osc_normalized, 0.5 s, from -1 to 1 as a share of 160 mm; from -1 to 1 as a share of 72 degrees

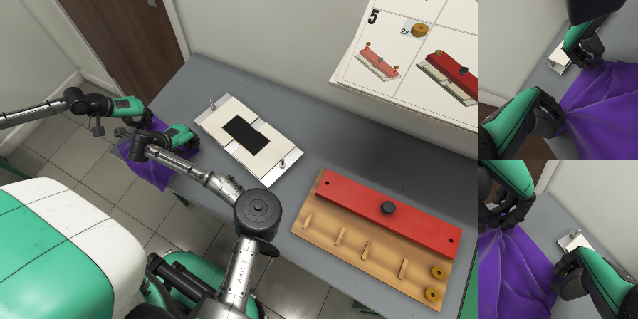R 480 193 27, 1 -3 -100, 100 9 1, 13, tips 15 33 124, 21 60 126, 4 61 125, -13 61 121, -28 63 109. L 479 351 41, 3 3 -100, -85 52 -1, 0, tips 16 -41 122, 20 -56 125, 4 -55 125, -12 -50 122, -27 -52 109. Base. Camera 250 -245 783, 33 31 -89, 52 -85 -10

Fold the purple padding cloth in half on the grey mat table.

[0.015, 0.001, -0.032, 0.000, 0.000, 0.000, 0.72, 0.000, 0.000, 0.000, 0.000, 0.000, 0.000, 0.000, 0.000, 0.000, 0.000, 0.000, 0.000, 0.000, 0.000, 0.000, 0.005, 0.003, -0.015, 0.000, 0.000, 0.000, 1.00, 0.000, 0.000, 0.000, 0.000, 0.000, 0.000, 0.000, 0.000, 0.000, 0.000, 0.000, 0.000, 0.000, 0.000, 0.000, 0.000, 0.000, 0.000]
